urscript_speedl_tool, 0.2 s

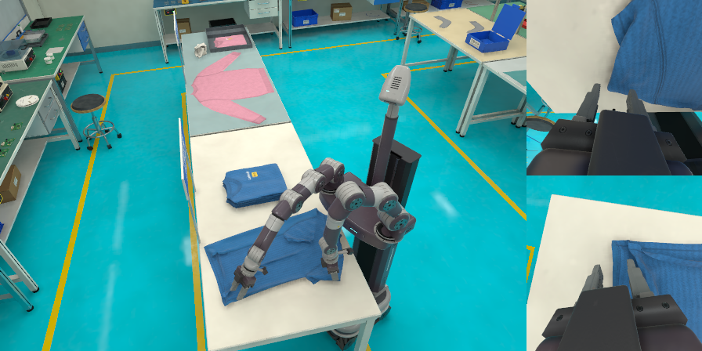R -184 1482 901, -44 85 -30, -55 1 84, 46. L 263 1475 987, 21 98 4, 1 -4 100, 50. Base. Camera 1536, -3 66 75, 100 4 0

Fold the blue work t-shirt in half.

speedl(in_tool([-0.044, 0.004, 0.070, -0.04, -0.01, -0.01]), a=5) # right
rq_move(131) # right
speedl(in_tool([0.016, -0.006, 0.086, -0.01, 0.01, 0.02]), a=5) # left
rq_move(120) # left
set_base([0.000, 0.000, 0.00])
